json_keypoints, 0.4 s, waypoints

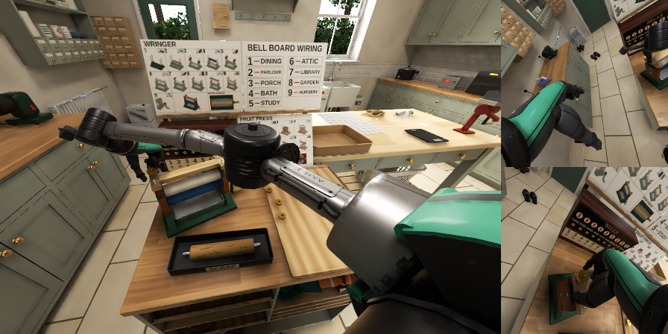R 627 28 234, 0 1 -100, 83 -56 0, 32, tips 15 14 124, 15 80 126, 6 43 74, -10 40 66, -22 39 59. L 420 338 505, 0 0 -100, -100 0 0, 96, tips 15 12 123, 21 -106 124, 4 -106 125, -13 -107 122, -28 -104 102. Base. Head -29 35. Camera 90 -43 574, 70 -40 -59, -49 -87 1
{"right": {"points": [626.2, 27.3, 354.1, 605.1, 43.0, 234.1, 648.3, 13.8, 234.0], "thumb": [14.8, 14.3, 124.4], "index": [15.3, 79.6, 125.8], "middle": [6.5, 43.3, 73.8], "ring": [-9.8, 40.0, 65.6], "little": [-21.6, 39.2, 59.2]}, "left": {"points": [420.1, 337.9, 625.1, 361.8, 337.8, 505.3, 477.8, 337.7, 505.0], "thumb": [15.0, 12.0, 123.1], "index": [21.1, -105.7, 124.2], "middle": [4.0, -106.2, 125.3], "ring": [-12.5, -106.9, 121.5], "little": [-28.1, -104.4, 102.2]}, "base": [0.0, 0.0, 0.000], "head": [-0.512, 0.609]}

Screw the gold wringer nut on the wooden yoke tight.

{"right": {"points": [593.8, 30.5, 353.9, 572.7, 46.0, 234.0, 615.5, 16.9, 233.9], "thumb": [14.0, 14.5, 124.4], "index": [14.8, 77.7, 124.8], "middle": [6.5, 43.5, 73.6], "ring": [-9.8, 40.0, 65.4], "little": [-21.4, 39.1, 59.2]}, "left": {"points": [419.8, 338.0, 625.1, 361.7, 337.9, 505.1, 477.7, 337.9, 505.1]}, "base": [0.2, 0.1, 0.001], "head": [-0.503, 0.609]}
